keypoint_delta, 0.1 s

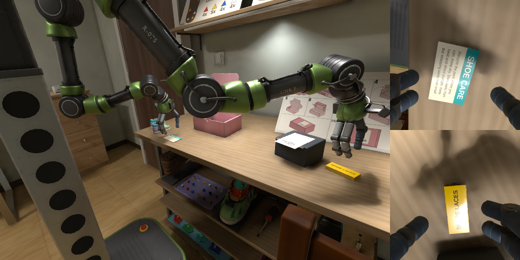R 433 278 476, 7 99 -14, -90 0 -44, 54, tips 0 -36 145, 12 35 147, -12 35 146. L -151 309 862, 5 100 -3, 65 -1 76, 74, tips 0 46 146, 12 -45 147, -12 -45 147. Base. Camera 1147, -3 36 93, 100 9 0

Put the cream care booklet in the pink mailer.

R500500500504500502496500498t500500500i500500500m500500500 L507498494502501503478501515t500500500i500500500m500500500 B500500500
